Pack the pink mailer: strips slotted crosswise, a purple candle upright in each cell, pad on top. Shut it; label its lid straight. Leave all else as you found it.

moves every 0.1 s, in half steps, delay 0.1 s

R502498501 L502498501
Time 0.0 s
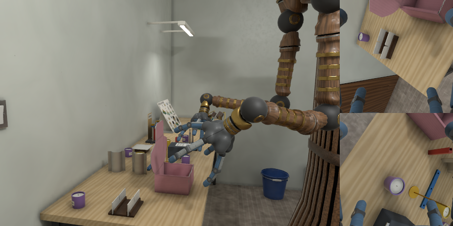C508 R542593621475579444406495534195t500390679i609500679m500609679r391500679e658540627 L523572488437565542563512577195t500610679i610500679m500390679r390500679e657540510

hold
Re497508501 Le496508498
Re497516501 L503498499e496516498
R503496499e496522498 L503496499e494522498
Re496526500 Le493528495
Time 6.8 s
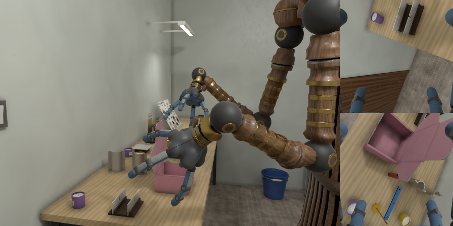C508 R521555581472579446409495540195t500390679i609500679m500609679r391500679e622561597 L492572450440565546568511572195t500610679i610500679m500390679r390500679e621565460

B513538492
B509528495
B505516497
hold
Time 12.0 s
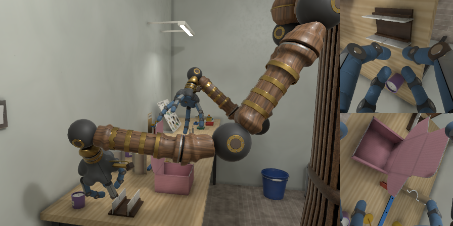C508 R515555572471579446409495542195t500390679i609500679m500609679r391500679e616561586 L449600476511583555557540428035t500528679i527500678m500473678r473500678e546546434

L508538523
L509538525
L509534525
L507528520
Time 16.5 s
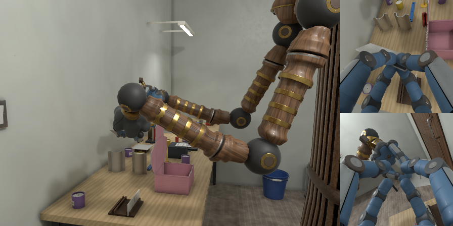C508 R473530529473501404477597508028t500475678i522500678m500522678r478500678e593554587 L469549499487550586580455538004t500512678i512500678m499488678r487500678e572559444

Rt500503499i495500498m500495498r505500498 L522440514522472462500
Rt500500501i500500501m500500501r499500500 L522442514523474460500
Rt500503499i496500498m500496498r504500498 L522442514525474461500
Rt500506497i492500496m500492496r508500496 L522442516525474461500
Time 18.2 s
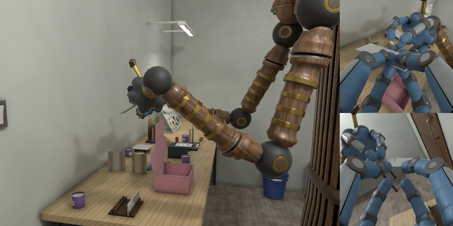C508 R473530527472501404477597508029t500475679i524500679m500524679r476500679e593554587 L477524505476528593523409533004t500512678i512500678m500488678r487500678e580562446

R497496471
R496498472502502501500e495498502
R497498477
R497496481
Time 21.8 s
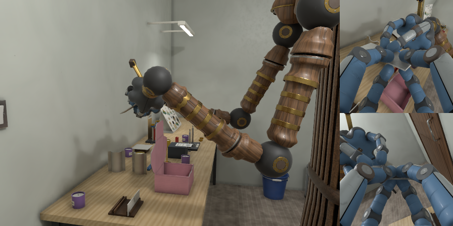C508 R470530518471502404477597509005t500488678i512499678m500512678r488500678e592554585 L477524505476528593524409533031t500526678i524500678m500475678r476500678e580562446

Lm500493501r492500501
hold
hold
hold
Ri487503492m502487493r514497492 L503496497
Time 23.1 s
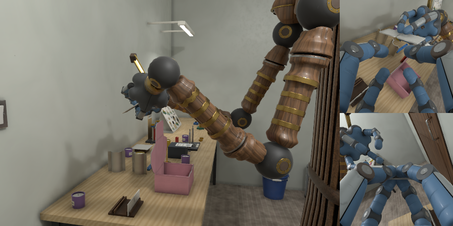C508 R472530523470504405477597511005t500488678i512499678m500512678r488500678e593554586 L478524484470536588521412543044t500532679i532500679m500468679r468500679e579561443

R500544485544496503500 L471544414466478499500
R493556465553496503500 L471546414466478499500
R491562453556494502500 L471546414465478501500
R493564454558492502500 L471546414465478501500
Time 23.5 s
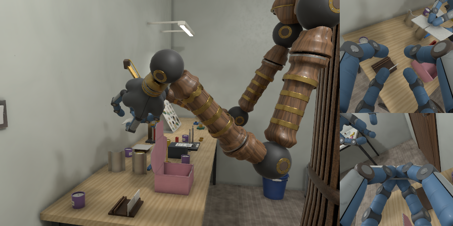C508 R471544517473539412473585546005t500488678i512499678m500512678r488500678e588551588 L470536462456558569510428568044t500532679i532500679m500468679r468500679e577561440

R494568458558490502500 L471546414465478501500
R494570458556488502500e444466505 L470546416463476500500
R494574458555486499500e439462501 L470546416463476500500
R495578459555486499500e435458490 L469544418463478500500
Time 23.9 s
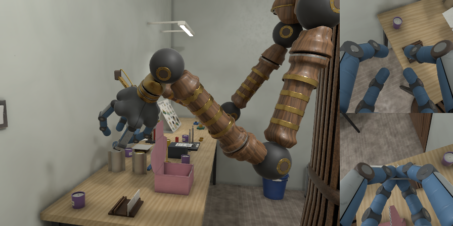C508 R469561508480572433466559573005t500488678i512499678m500512678r488500678e576545588 L463547442448573544497447585044t500532679i532500679m500468679r468500679e576560439

R497582460554484496500i487504492r514496492 L469546418465478501500
R497584460552484494500 L470546416465476501500
R498588462552482494500 L470548416463476500500
R499588465552480494500 L469546418463478500500
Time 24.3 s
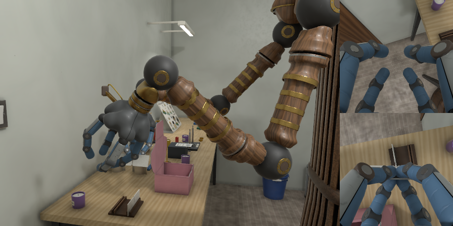C508 R468579501488591460459532585005t500488678i512500678m500512678r488500678e566538584 L457557424444581519484467593044t500532679i532500679m500468679r468500679e577560439

R502588470550482490500 L471544423466478499500
R503582473545484491500e438442420 L473540430470480500500
R503560482534486492500 L478530448475484503500
R504538491521490496500 L488518467482490501500
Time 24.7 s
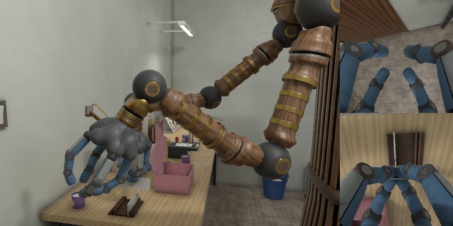C508 R468598495498600494448505585005t500488678i512500678m500512678r488500678e552526569 L450567407444583492470489595044t500532679i532500679m500468679r468500679e576560439

R505516498509496499500 L496506488
R506504500 L500498500495498502500
R504498502500500500500
hold
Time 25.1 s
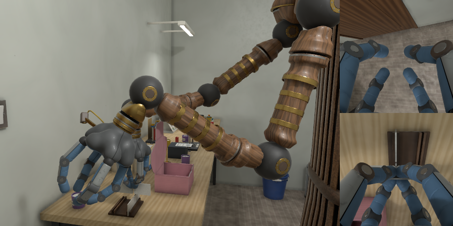C508 R469602495500600500445500584005t500488678i512500678m500512678r488500678e549523562 L449568403444582485467495594044t500532679i532500679m500468679r468500679e577560439

hold
hold
hold
R503496503
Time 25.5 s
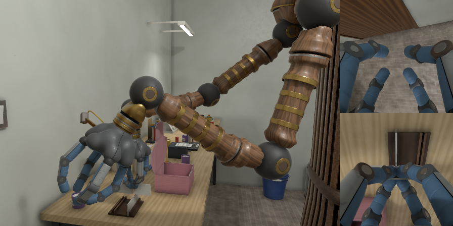C508 R468602495500600500445500584005t500488678i512500678m500512678r488500678e549522561 L449568403444582485467495594044t500532679i532500679m500468679r468500679e577560439

hold
hold
hold
R502504501
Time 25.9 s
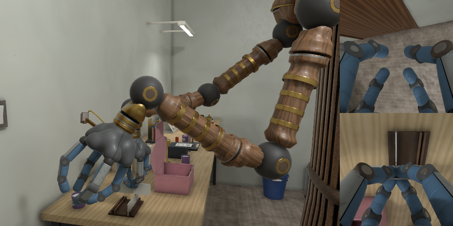C508 R468602495500600500445500584005t500488678i512500678m500512678r488500678e549522562 L449568403444582485467495594044t500532679i532500679m500468679r468500679e577560439

R502510501
R504512502502500501500
R503512503
R504512502
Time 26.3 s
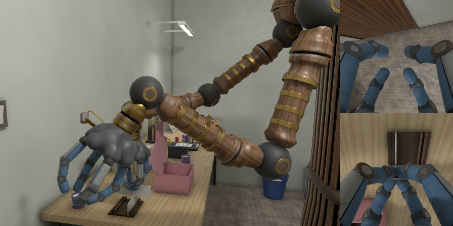C508 R468605495500600501445499584005t500488678i512500678m500512678r488500678e549523561 L449568403444582485467495594044t500532679i532500679m500468679r468500679e577560439

R504512502
R504514502
R504516502
R504516502t499509494i487505492m503487492r514495492
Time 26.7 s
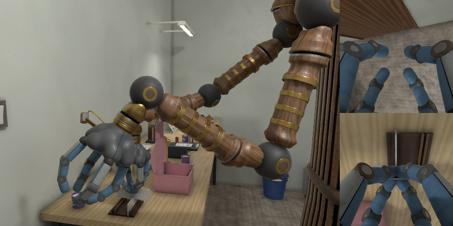C508 R468608495500600501445499584005t500488678i512500678m500512678r488500678e549523560 L449568403444582485467495594044t500532679i532500679m500468679r468500679e577560439

R502514501
R502508501t499509495
hold
hold
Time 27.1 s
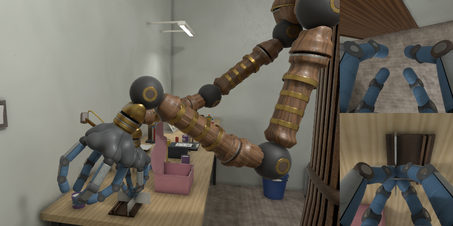C508 R468611495500600501445499584005t500487678i512500678m500512678r488500678e550523558 L449568403444582485467495594044t500532679i532500679m500468679r468500679e577560439

Rt499507496i490504494m502490495r511496494
Rt500502498i497501498m501497498r504499498
Rt500499500i501500500m500501500r499500500
Rt500499500i501500500m500501500r499500500
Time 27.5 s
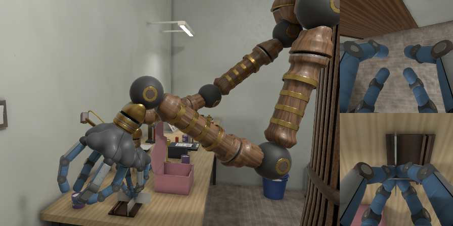C508 R468611495500600501445499584007t500486678i513499678m499513678r487500679e550523559 L449568403444582485467495594044t500532679i532500679m500468679r468500679e577560439

Rt500498500i502501500m500502500r498499500
Rt500498500i502501500m501502500r498499500
Rt500494500i507501500m501506500r494499500
Rt500494500i507501500m501506500r493500499
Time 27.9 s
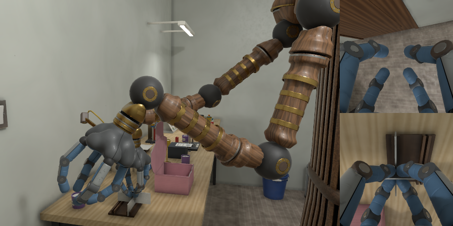C508 R468611495500600501445499584013t500483678i516500678m500516678r484500679e550523559 L449568403444582485467495594044t500532679i532500679m500468679r468500679e577560439

Rt500496500i505500500r495500500
Rt500499501
hold
hold
hold
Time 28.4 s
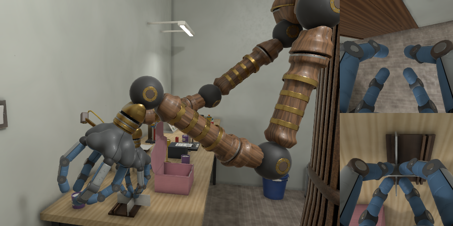C508 R468610495500600501445499584021t500479679i520500678m500520678r479500679e550523559 L449568403444582485467495594044t500532679i532500679m500468679r468500679e577560439

R504506502
R504512502
R504516502498500499500
R502516501
R502514501
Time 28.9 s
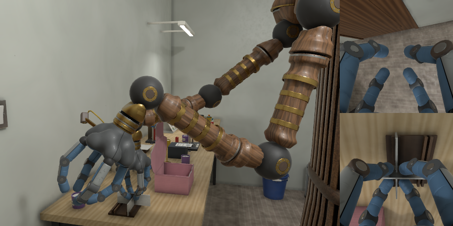C508 R468614495500600501445500584021t500479679i520500678m500520678r479500679e550524557 L449568403444582485467495594044t500532679i532500679m500468679r468500679e577560439

R504512502499500502500
R504506502
hold
hold
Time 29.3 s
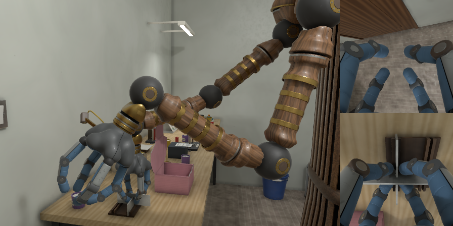C508 R469616495500600500445500584021t500479679i520500678m500520678r479500679e550524557 L449568403444582485467495594044t500532679i532500679m500468679r468500679e577560439

hold
Rt500503500i498500501m500498501r503500500
Rt500506500i496500500m500496500r505500500
Ri495500500m500495500r505500500
Rt500506500i494500500m500494500r505500500
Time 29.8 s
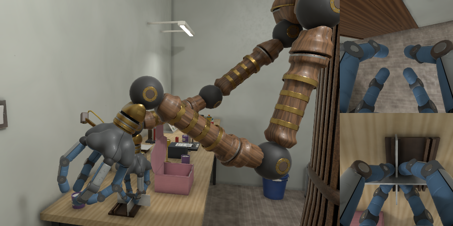C508 R468616495500600500445500584013t500484679i517500679m500517679r483500679e550524557 L449568403444582485467495594044t500532679i532500679m500468679r468500679e577560439

Rt500506500i495500500m500495500r505500500
Rt500501500i495500500m500494500r506500500
Rt500503498i496500498m500496498r504500498
Rt500506496i492500495m500492495r507500495
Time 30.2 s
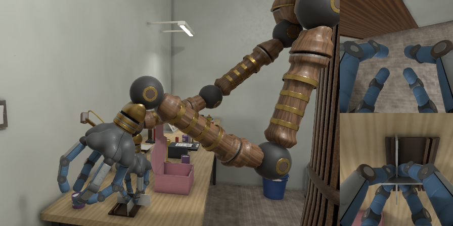C508 R468616495500600500445500584009t500486680i515500680m500515680r485500680e550524557 L449568403444582485467495594044t500532679i532500679m500468679r468500679e577560439

Rt500508495i491500494m500491494r509500494
hold
hold
R504484502
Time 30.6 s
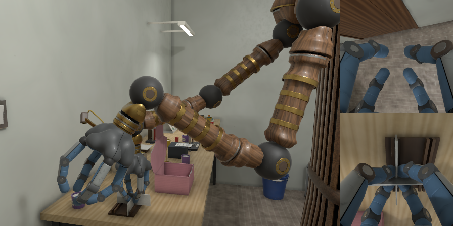C508 R468616495500600500445500584007t500487679i514500679m500514679r486500679e550524557 L449568403444582485467495594044t500532679i532500679m500468679r468500679e577560439

R504470502
R501460503e489488511
R506454500500498500500
R524450490500486500500
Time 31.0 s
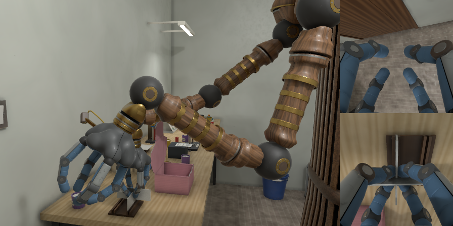C508 R468608495499600500445499583007t500487679i514500679m500514679r486500679e550524560 L449568403444582485467495594044t500532679i532500679m500468679r468500679e577561439

R550452480501472498500
R574456488501460498500
R590462503500452500500e528530553
R597468523499448497500e534532564
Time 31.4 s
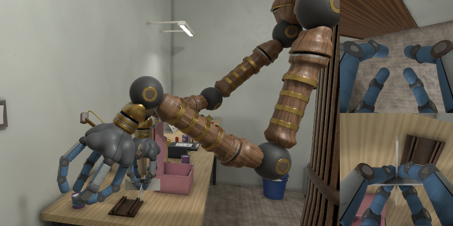C508 R482599492498600500424499565007t500487679i514500679m500514679r486500679e555529570 L449568403444582485467495594044t500532679i532500679m500468679r468500679e577561439

R593470541499448497500e537528567 L504496502500500500500
R586472553501448498500
R580474563502450496500i492498496m500491495r508499495 L502498501
R574478572502450496500
